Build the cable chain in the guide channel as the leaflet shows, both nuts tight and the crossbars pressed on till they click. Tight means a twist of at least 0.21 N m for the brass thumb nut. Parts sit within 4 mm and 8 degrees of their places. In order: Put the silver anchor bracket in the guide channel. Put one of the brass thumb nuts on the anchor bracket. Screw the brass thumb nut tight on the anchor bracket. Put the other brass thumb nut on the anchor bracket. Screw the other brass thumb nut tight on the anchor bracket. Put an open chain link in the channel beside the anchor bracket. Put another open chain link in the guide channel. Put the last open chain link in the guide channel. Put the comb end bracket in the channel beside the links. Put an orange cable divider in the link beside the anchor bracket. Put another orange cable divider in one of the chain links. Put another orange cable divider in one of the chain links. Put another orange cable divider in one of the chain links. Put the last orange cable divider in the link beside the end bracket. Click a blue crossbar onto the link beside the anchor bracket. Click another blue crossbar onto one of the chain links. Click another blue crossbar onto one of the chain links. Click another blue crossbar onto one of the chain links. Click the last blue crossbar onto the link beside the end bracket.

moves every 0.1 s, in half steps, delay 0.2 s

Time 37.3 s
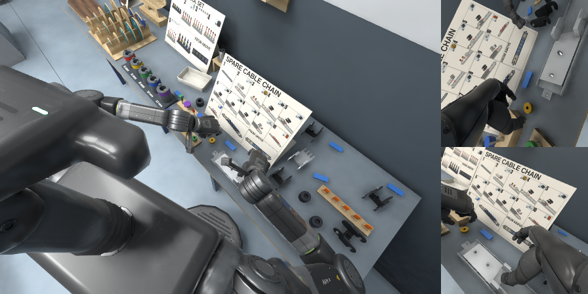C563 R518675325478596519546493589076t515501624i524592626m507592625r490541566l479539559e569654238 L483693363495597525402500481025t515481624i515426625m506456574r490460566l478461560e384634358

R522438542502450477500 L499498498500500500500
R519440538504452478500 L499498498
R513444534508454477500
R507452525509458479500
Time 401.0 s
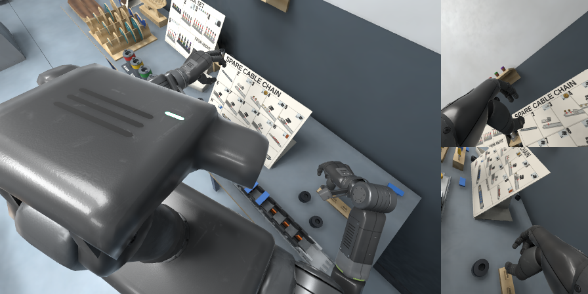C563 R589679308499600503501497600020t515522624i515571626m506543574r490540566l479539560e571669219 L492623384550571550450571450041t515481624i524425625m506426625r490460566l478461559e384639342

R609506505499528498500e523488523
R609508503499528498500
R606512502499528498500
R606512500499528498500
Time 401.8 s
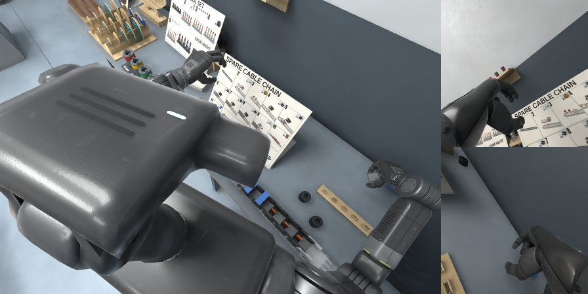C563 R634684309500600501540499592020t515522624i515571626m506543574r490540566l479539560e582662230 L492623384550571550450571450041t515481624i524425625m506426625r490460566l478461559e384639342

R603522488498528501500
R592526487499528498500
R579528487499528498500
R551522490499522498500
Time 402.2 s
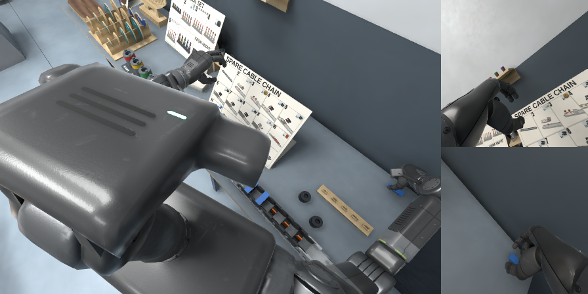C563 R656688307499600500558500582020t515522624i515571626m506543574r490540566l479539560e587656238 L492623384550571550450571450041t515481624i524425625m506426625r490460566l478461559e384639342

R522510496499514498500
R504504499
hold
hold
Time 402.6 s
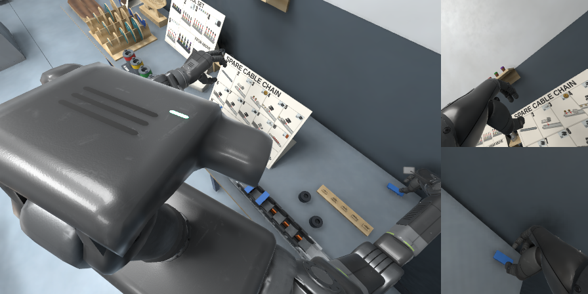C563 R666693305500600500569500573020t515522624i515571626m506543574r490540566l479539560e589654241 L493623384550571550450571450041t515481624i524425625m506426625r490460566l478461559e384639342

hold
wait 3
R496498499
hold
hold
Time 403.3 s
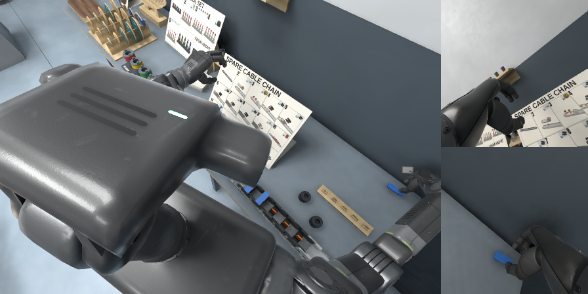C563 R666693305500600500569500573020t515522624i515571626m506543574r490540566l479539560e589654240 L492623384550571550450571450041t515481624i524425625m506426625r490460566l478461559e384639342

R499496498
hold
R497502497
R496512495
R495522495500502500500
R495530495
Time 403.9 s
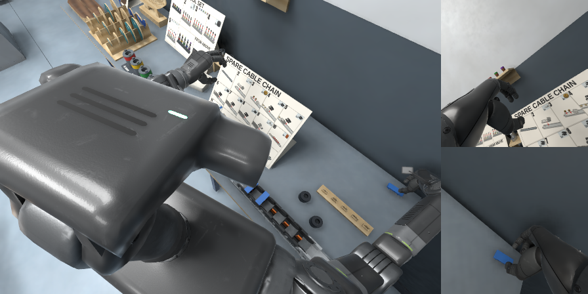C563 R665694305500600500569500573020t515522624i515571626m506543574r490540566l479539560e588655240 L492623384550571550450571450041t515481624i524425625m506426625r490460566l478461559e384639342

R497532497
R499530496
R498522499
R498514499
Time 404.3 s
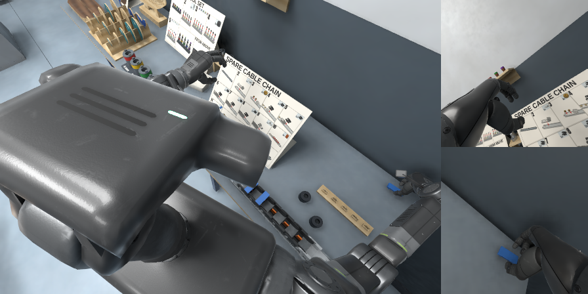C563 R665700304500600500569500572020t515522624i515571626m506543574r490540566l479539560e587656240 L492623384550571550450571450041t515481624i524425625m506426625r490460566l478461559e384639342

R500506500
hold
hold
hold
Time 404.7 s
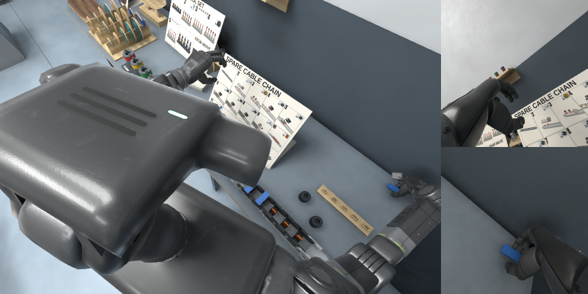C563 R665703304500600500569500572020t515522624i515571626m506543574r490540566l479539560e586657240 L492623384550571550450571450041t515481624i524425625m506426625r490460566l478461559e384639342

Rt500505500i500495500
hold
Ri500494500
Rt500504500i500494500
Ri500494500
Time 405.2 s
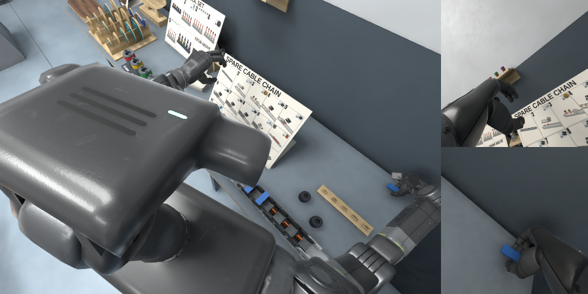C563 R665703304500600500569500572013t515527624i515567626m506543574r490540566l479539560e586657240 L492623384550571550450571450041t515481624i524425625m506426625r490460566l478461559e384639342

Rt500504500i501493500
Rt500502500i501495499
Rt501510497i502489496m500500498r500500498l500501498
Rt501517494i502483493m500500497r500500497l501500497
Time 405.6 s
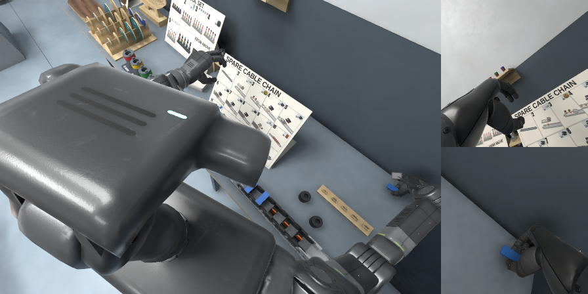C563 R665703304500600500569500572009t515528625i516562626m506543574r490540566l479539560e586657240 L492623384550571550450571450041t515481624i524425625m506426625r490460566l478461559e384639342

Rt502521493i503481493m500500497r500500497l501500497
Rm500500497r500500497l501500497
Rm500500497r500500497
Ri503481493m500500497r500500497l500500498
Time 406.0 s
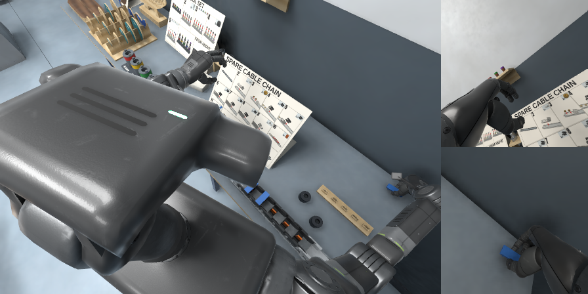C563 R665703304500600500569500572007t515530624i516561625m506544571r490540563l479539557e586657240 L492623384550571550450571450041t515481624i524425625m506426625r490460566l478461559e384639342

Rm500500497r500500497l500500498
hold
R498492501m500500497r500501498l500501498
R498482501
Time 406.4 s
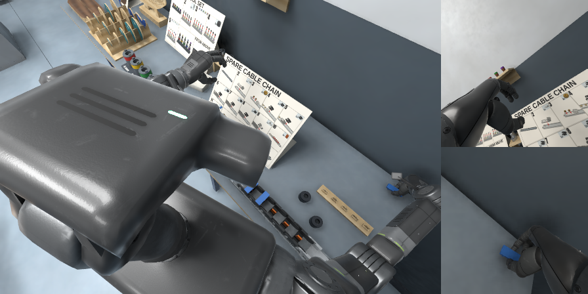C563 R665703304500600500569500572007t515530624i516561625m507544567r491540559l479539554e586657240 L492623384550571550450571450041t515481624i524425625m506426625r490460566l478461559e384639342

R494460500500494500500
R486434502500486500500m500501498r499501499l500501499
R472414505500478500500
R455404510498472501500
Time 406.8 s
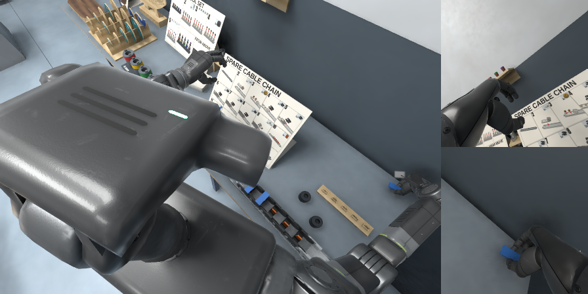C563 R664696305500600500566500575007t515530624i516561625m507544564r490541557l479541552e588656239 L493623384550571550450571450041t515481624i524425625m506426625r490460566l478461559e384639342

R439406511497468503500r500501499l500501499
R430410511497466503500
R424416510497466503500
R417422508497466503500e503496497
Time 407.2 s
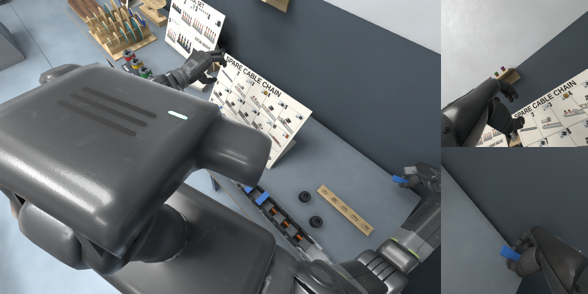C563 R652677307500600498548502588008t515530624i516561625m507545563r490542556l478542551e590653235 L492623384550571550450571450041t515481624i524425625m506426625r490460566l478461559e384639342

R408430506497466503500
R403440502497466503500
R398448499497464503500
R393458494499464502500
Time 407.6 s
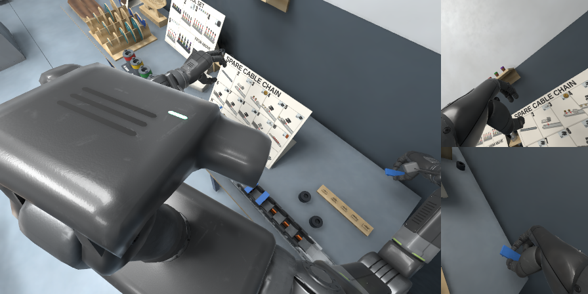C563 R637664308500600496529504596008t515530624i516561625m507545563r490542556l478542551e590653235 L492623384550571550450571450041t515481624i524425625m506426625r490460566l478461559e384639342

R390470491499464502500t503520494r500501500e495506481
R389482487499464502500e501500465
R389492483499466502500e505490451
R386504479499468502500e497498453
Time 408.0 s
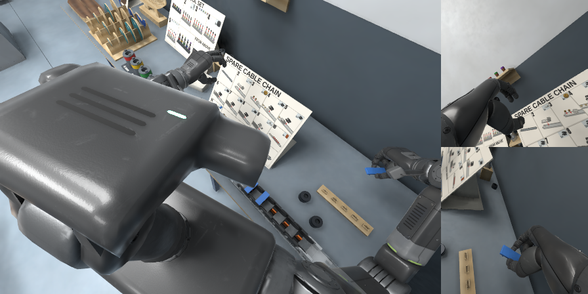C563 R615656307501600495503505600008t516530624i516561626m507545563r490542556l478542551e590654232 L492623384550571550450571450041t515481624i524425625m506426625r490460566l478461559e384639342

R390512476501468504500
R391520474501470504500
R393526471501470504500
R396534470503472503500
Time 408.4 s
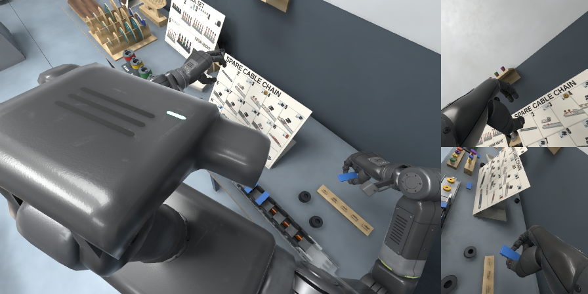C563 R589658302502600495477505597008t516530624i516561626m507545563r490543556l478542551e587655221 L492623384550571550450571450041t515481624i524425625m506426625r490460566l478461559e384639342

R400540469503474503500
R402544467502474501500
R405546464502476501500e449528458
R407552463501476504500e444528453
